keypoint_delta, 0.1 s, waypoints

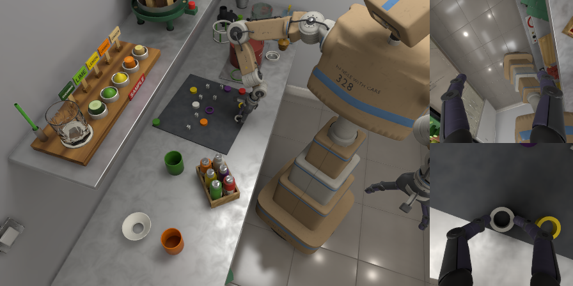R 114 1234 996, -34 94 4, 11 0 99, 39, tips 0 -27 145, 0 29 146. L 470 772 315, 0 100 0, -72 0 69, 126, tips 0 75 146, 0 -74 147. Base. Camera 1260, -1 83 56, 100 1 0

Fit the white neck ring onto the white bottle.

R499480500504500514500500486t500525491i500463486 L501500500499499500499499500
